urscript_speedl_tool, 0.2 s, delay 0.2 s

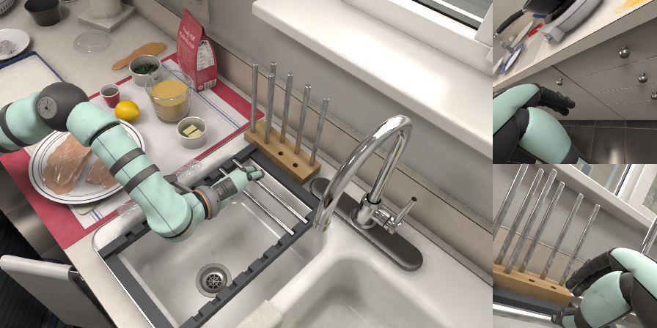R 9 698 502, 37 72 58, 78 -58 22, 26, tips 13 20 105, 17 59 106, 4 58 105. L -1185 734 864, 0 100 0, -6 0 -100, 81, tips 13 10 103, 18 -89 104, 3 -89 105. Base. Camera 775, 1 79 61, 100 -1 0

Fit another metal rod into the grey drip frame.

speedl(in_tool([0.075, 0.015, 0.024, -0.49, 0.50, 0.87]), a=5) # right
rq_move(170) # right
set_thumb([0.000, 0.000, 0.000]) # right
set_index([0.000, 0.000, 0.000]) # right
set_middle([0.000, 0.000, 0.000]) # right
speedl(in_tool([0.000, 0.000, 0.000, 0.00, 0.00, 0.00]), a=5) # left
rq_move(0) # left
set_thumb([0.000, 0.000, 0.000]) # left
set_index([0.000, 0.000, 0.000]) # left
set_middle([0.000, 0.000, 0.000]) # left
set_base([0.000, 0.000, 0.00])
